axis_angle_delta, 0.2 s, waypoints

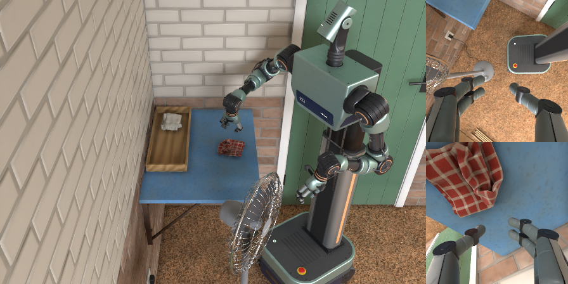R 249 -433 907, -21 -32 -93, 45 -87 20, 38, tips 0 -28 145, 12 27 146, -12 27 146. L 274 180 942, 10 -26 -96, -99 7 -12, 42, tips 0 30 146, 12 -29 146, -12 -29 147. Base. Camera 1309 1116 2322, -41 -66 -63, -85 53 -1

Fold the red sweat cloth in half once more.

right position: 0.3 0.4 0.0; rotation: 0.23 0.24 0.94 15.4; gripper: 3.8; thumb: 0.0 0.0 0.0; index: 0.0 0.0 0.0; middle: 0.0 0.1 0.0
left position: 0.0 0.0 0.0; gripper: 4.2; thumb: 0.0 0.0 -0.1; index: 0.0 0.0 0.0; middle: 0.0 0.0 0.0
base: 0.0 0.0 0.0
